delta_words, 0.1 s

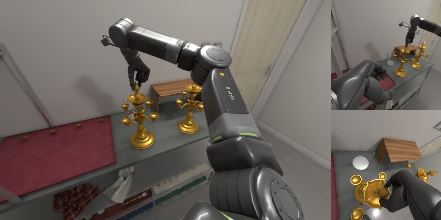R -132 232 533, -10 97 -24, 39 26 88, 14, tips 14 27 124, 15 67 125, 7 45 63, -10 42 56, -22 42 51. L -403 219 118, 65 71 26, 17 20 -97, 40, tips 15 -20 124, 21 -74 125, 4 -74 125, -12 -75 122, -27 -77 109. Base. Head -47 33. Camera 584, 1 56 83, 100 -2 0

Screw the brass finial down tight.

R away 1 tipaway 0 close 1t500499500i500501500m500500500r500500500l501499501 L right 0 tipaway 0 open 1t500500500i500500500m500500500r500500500l500499500 B500500500
